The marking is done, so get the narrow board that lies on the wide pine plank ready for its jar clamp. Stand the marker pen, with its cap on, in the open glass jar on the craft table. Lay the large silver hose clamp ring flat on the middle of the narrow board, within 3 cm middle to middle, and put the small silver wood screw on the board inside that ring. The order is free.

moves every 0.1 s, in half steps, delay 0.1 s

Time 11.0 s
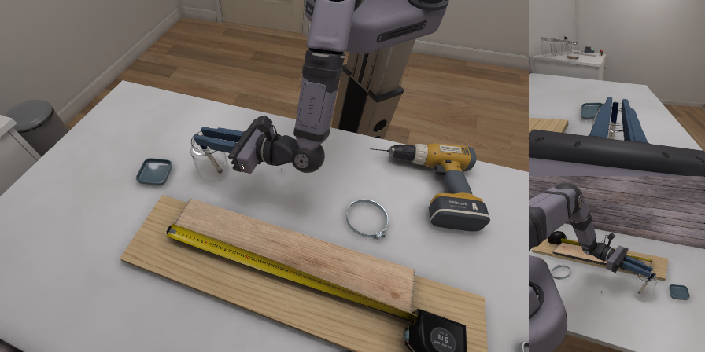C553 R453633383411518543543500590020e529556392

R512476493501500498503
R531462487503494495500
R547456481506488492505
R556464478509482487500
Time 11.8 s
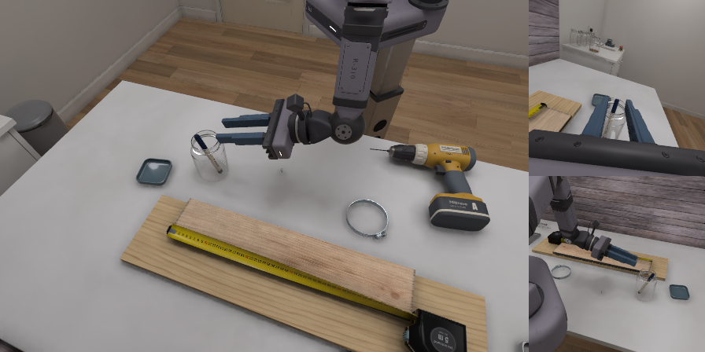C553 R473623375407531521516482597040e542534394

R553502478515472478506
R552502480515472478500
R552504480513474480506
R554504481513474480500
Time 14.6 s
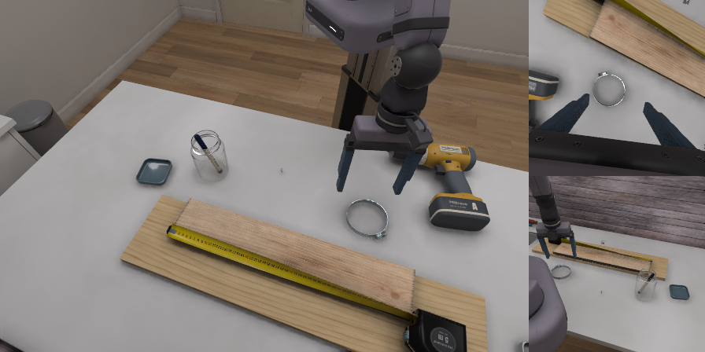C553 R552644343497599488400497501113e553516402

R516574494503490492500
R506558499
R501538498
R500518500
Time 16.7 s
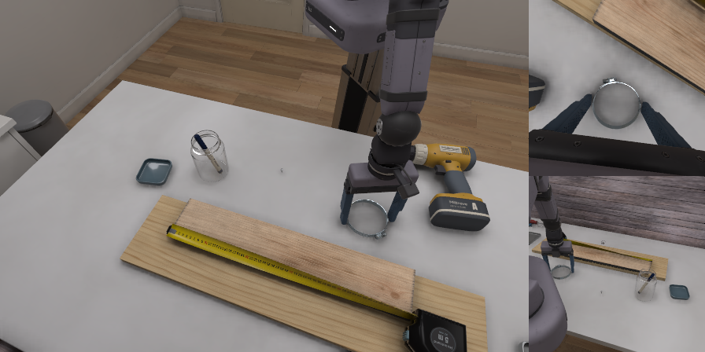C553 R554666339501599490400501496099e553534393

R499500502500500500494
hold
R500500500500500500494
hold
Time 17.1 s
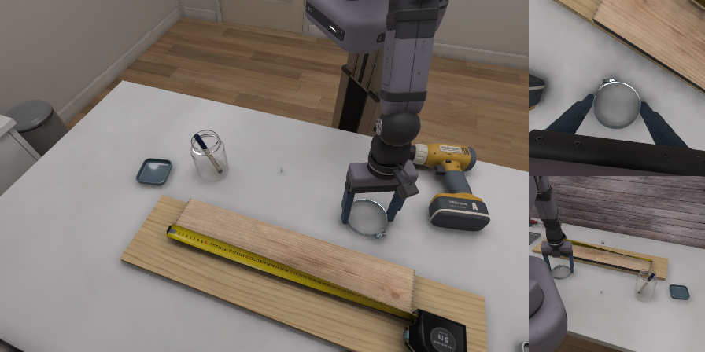C553 R554666339501599490400501496098e553534393

hold
R500484500
R498464499
R494436498
R485416497
R457418485
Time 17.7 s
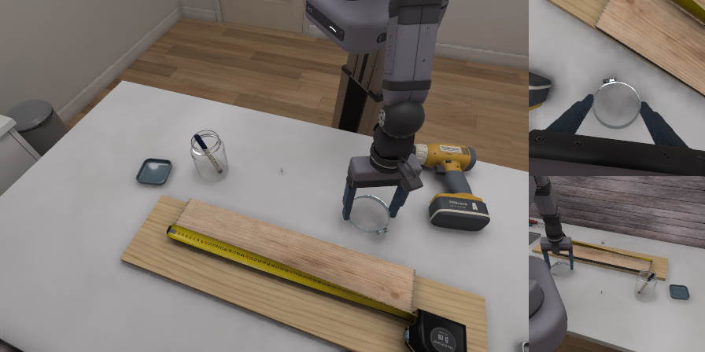C553 R553656339501599489400501496098e552525397

R426438477
R405466469
R395486465
R395498465
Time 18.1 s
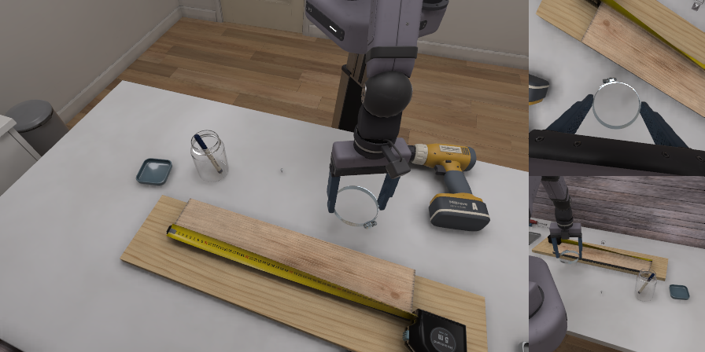C553 R536645334502599490400501496098e542524398

R398504465
R400508466
R407516466499500502500
R429528466
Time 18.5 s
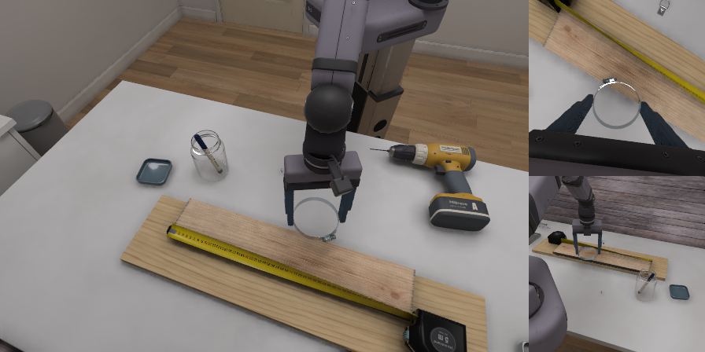C553 R512646326502600490400501496098e531536395

R451540469
R472544474
R488540482
R497524491
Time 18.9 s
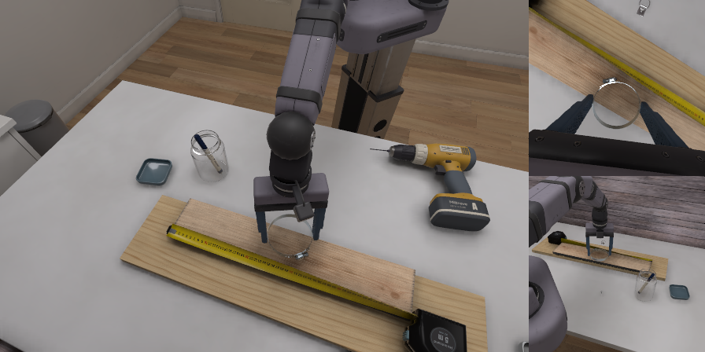C553 R505654321501600490400501496098e527551393

R499510494
hold
R500502500
hold
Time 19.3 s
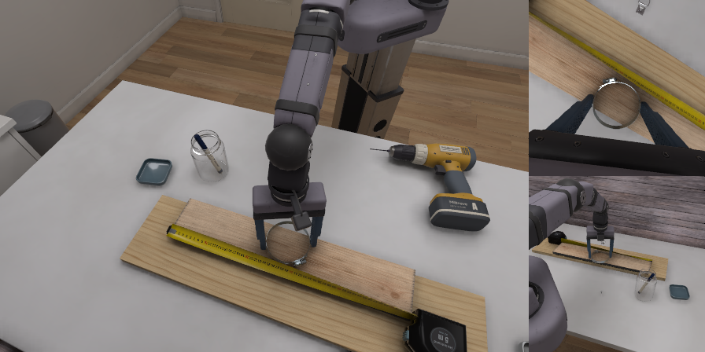C553 R505656320501599490400501496098e527553393

hold
R500502500500500500512
hold
hold
hold
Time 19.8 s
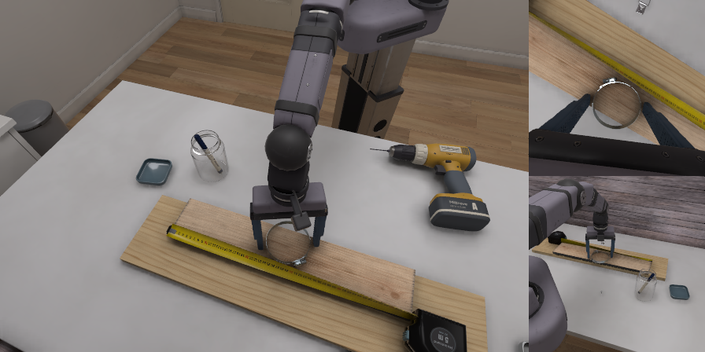C553 R505657320501599490400501496110e527553393

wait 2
R502486504
R504472512500500500492
R504456534502500501500
R504452558504500501485
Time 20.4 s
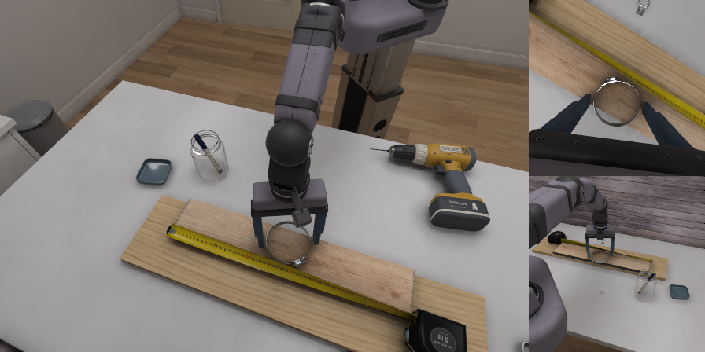C553 R505653322501599490400501496102e527544394

R499462579507500500500
R496482594510500500483
R495496603512502501500
R493500604512502501483
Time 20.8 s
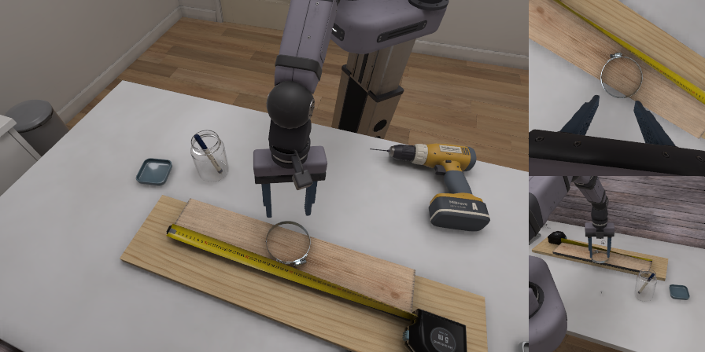C553 R505646340500600494400500496070e527526401

R494500602513502499500
R495502600513502499484
R494510598512502501500
R493518592512502501489
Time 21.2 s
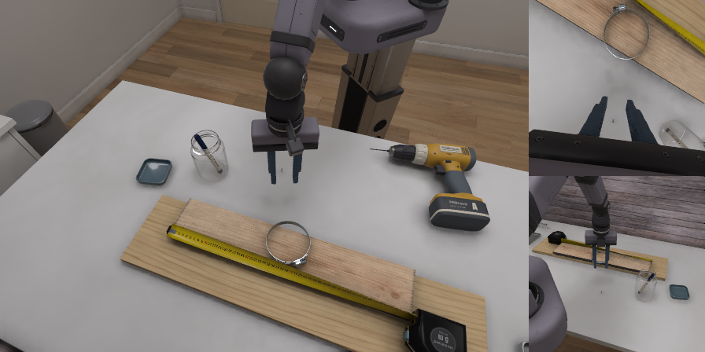C553 R504646362501600502400501498037e525517407

R495530579510500500500
R496540563507500500500
R499538538
R499528516
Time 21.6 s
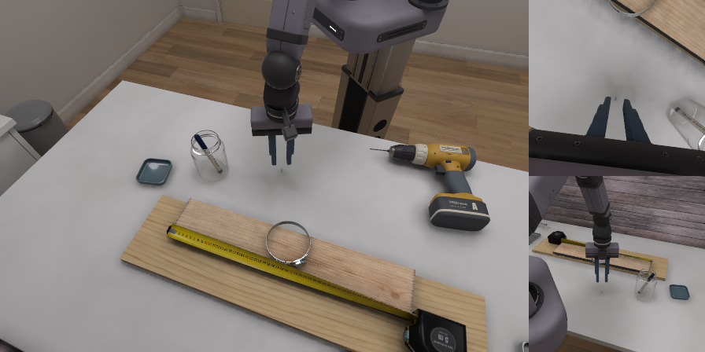C553 R503653378501600508400501499026e522518408

R499514504502500501500
R500504500502500501497
hold
hold
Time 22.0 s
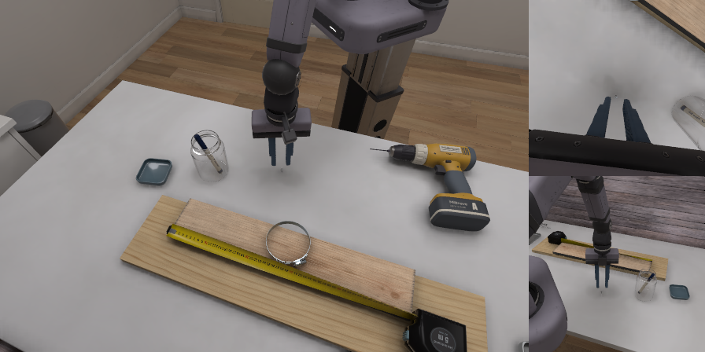C553 R503656379500600509400500499023e522519407

hold
hold
R501506498
R501514498500500500496
R501526496
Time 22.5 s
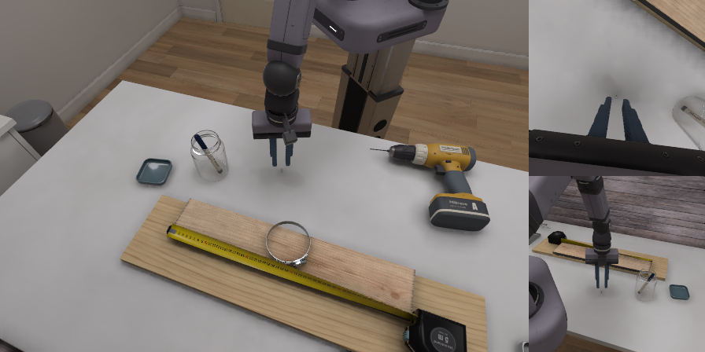C553 R503657378500600509400500499019e522521406

R501534496
R501532498
R500526500
R502518501
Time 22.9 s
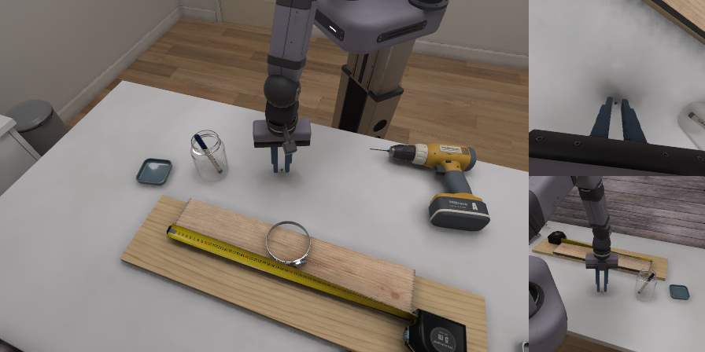C553 R503664378500600509400500499019e521526404

R502510501500500500497
R500504500
hold
R500500500500500500495
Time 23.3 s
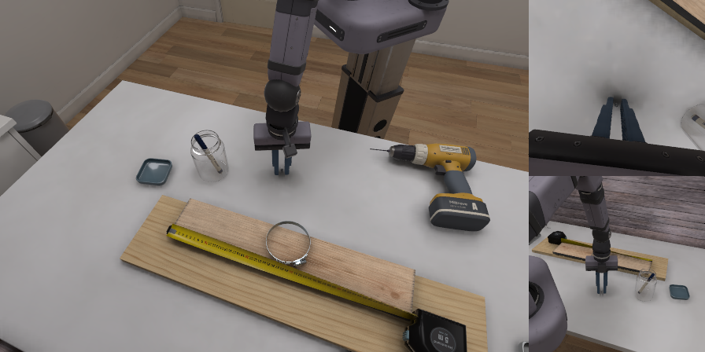C553 R504665378500600509400500499016e520527403

hold
R500500500500500500497
hold
R500500500500500500497
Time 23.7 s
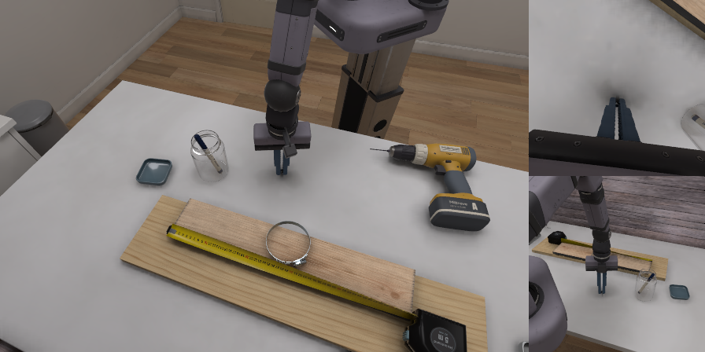C553 R504665378500600509400500499006e520527403

hold
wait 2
R500486500498500499500
R498466499497500501505
R499440497496500499500
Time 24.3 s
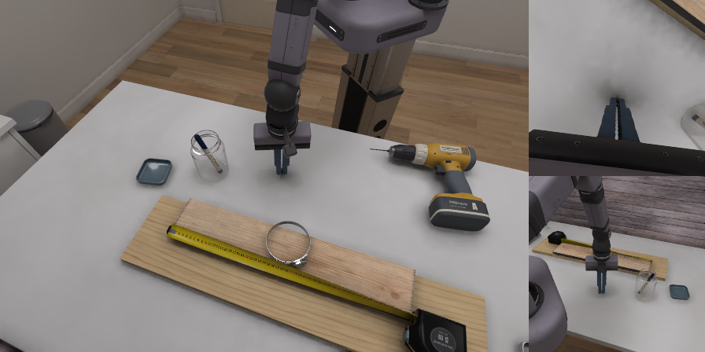C553 R504663378500600508400501498006e521524405

R501420488493500500500
R501420462491498499500
R503434435491498499500
R505460411493498500500
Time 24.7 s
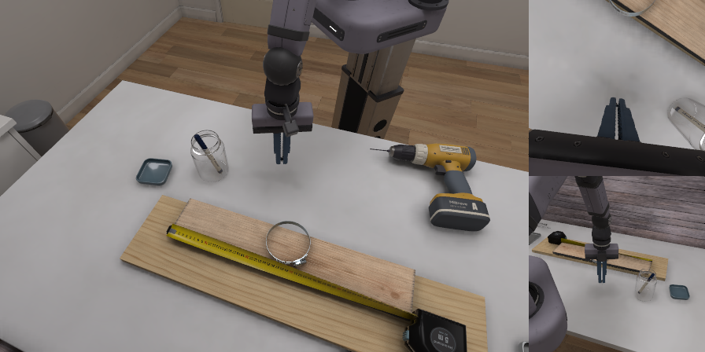C553 R504647372500600502400500498006e525514410

R506482398493498500500
R506496395491500499500
R504500394491500499500
R503504396491498499500
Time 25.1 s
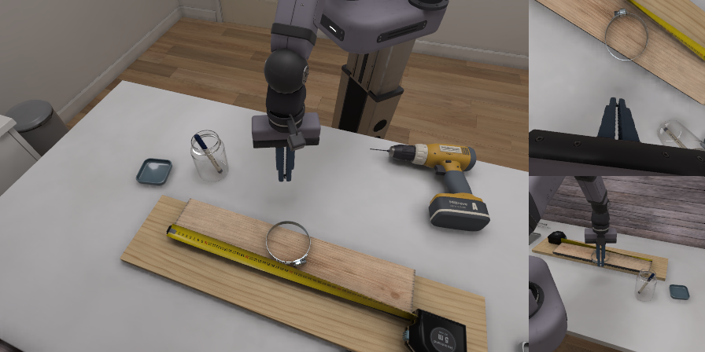C553 R504643351500600497400500497006e527522403

R504506399491498499500
R503510403491498499500
R501516409492500502500
R498530428493500500500
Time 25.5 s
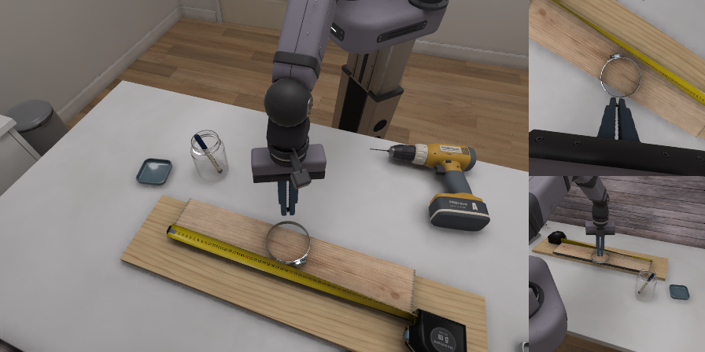C553 R505646327501600492400501496006e527538396

R495540446
R494540467
R495534482
R497522491
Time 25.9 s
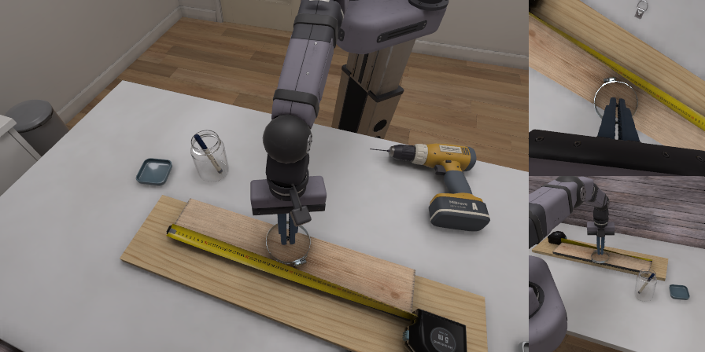C553 R504654319501600490400501496006e527554393

R498510496
R498502499499500502500
R498500499
hold
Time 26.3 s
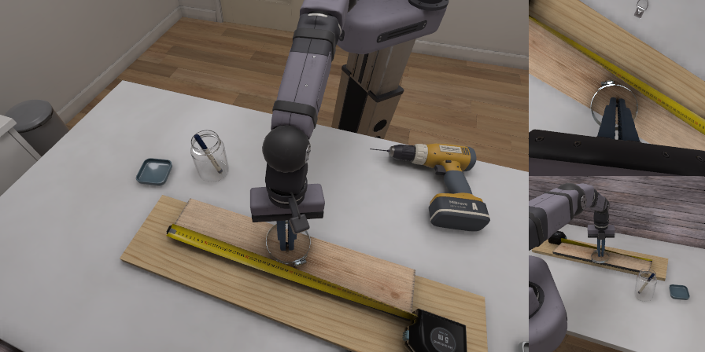C553 R504655319501599490400500496006e527556393

hold
R500500500500500500511
hold
hold
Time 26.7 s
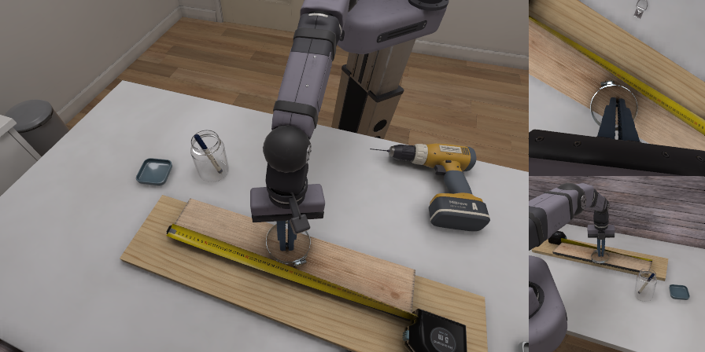C553 R504655319501599490400500496017e527556393

hold
R500498500
R500492500
R500482500500500500512
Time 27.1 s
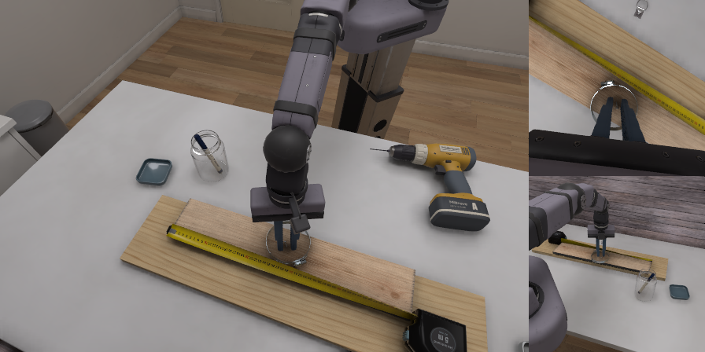C553 R504655319501599490400500496017e527555393

R501462506
R503444514500500500540
R508428524500500500540
R513424538501500498540
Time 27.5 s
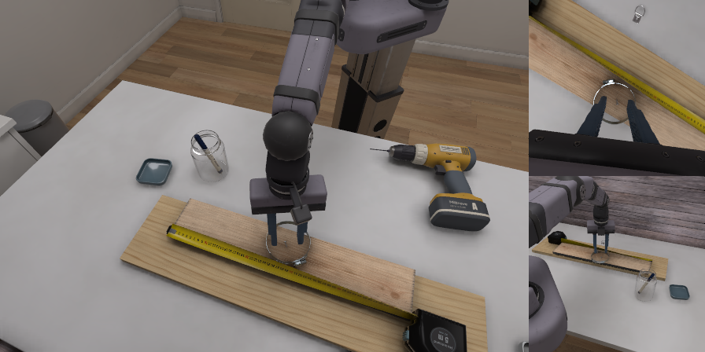C553 R504646321501599489400500496069e528542395

R514422543501500498540
R511428541500500500530
R509446530
R507466519503500499500
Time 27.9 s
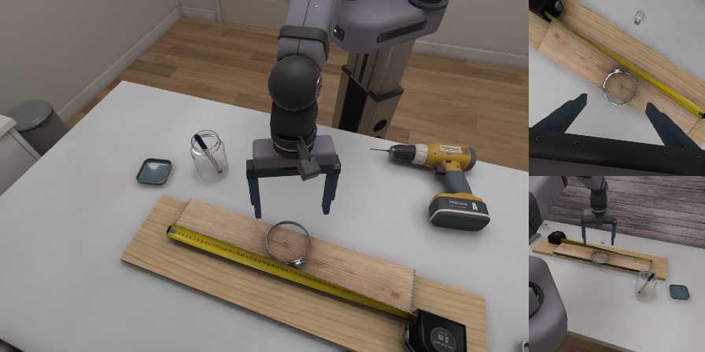C553 R507630329501599488400500496128e530523402

R503486509
hold
hold
hold
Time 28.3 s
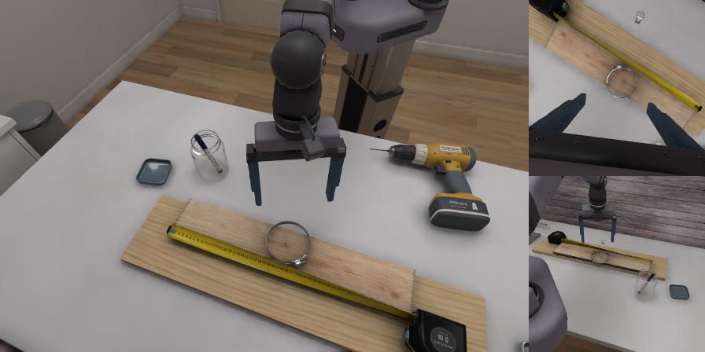C553 R507627331501599490400500496128e530522402

hold
hold
hold
hold
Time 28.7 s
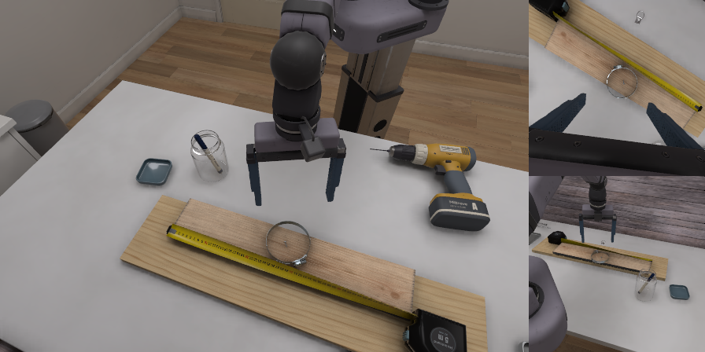C553 R507627331501599490400500496128e530522402

hold
hold
hold
hold
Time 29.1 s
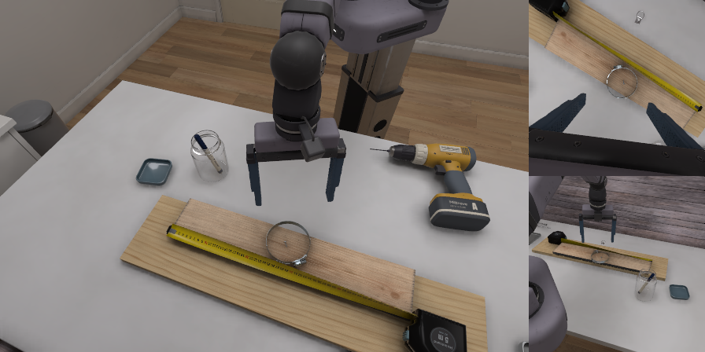C553 R507627331501599490400501496128e530522402

done
